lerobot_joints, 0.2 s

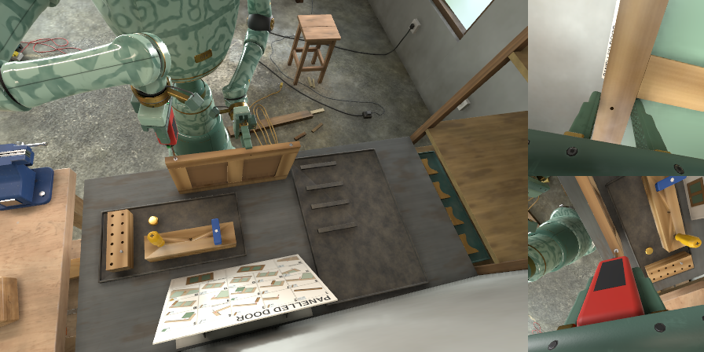R joints 76 56 -76 127 -135 119 -23, 344 -229 396, -1 0 -100, 79 -62 -1, 42. L joints 6 11 -57 87 78 36 7, 422 -37 231, 90 -43 -2, -2 1 -100, 39. Torso joints 558. Base. Camera 743 -330 961, -27 34 -90, 62 78 11
{"right_j1.pos": 76.2, "right_j2.pos": 56.4, "right_j3.pos": -76.1, "right_j4.pos": 126.8, "right_j5.pos": -135.4, "right_j6.pos": 119.0, "right_j7.pos": -23.0, "right_grip.pos": 38, "left_j1.pos": 6.4, "left_j2.pos": 11.3, "left_j3.pos": -57.2, "left_j4.pos": 86.8, "left_j5.pos": 78.1, "left_j6.pos": 36.0, "left_j7.pos": 7.3, "left_grip.pos": 36, "t1.pos": 557.8, "forward.pos": 0.0, "left.pos": 0.0, "turn_left.pos": 0.0}

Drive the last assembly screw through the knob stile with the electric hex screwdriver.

{"right_j1.pos": 74.5, "right_j2.pos": 56.8, "right_j3.pos": -75.9, "right_j4.pos": 127.1, "right_j5.pos": -136.3, "right_j6.pos": 117.3, "right_j7.pos": -20.9, "right_grip.pos": 30, "left_j1.pos": 6.3, "left_j2.pos": 11.2, "left_j3.pos": -57.1, "left_j4.pos": 87.0, "left_j5.pos": 77.7, "left_j6.pos": 36.3, "left_j7.pos": 7.1, "left_grip.pos": 27, "t1.pos": 557.6, "forward.pos": 0.0, "left.pos": -0.1, "turn_left.pos": 0.0}
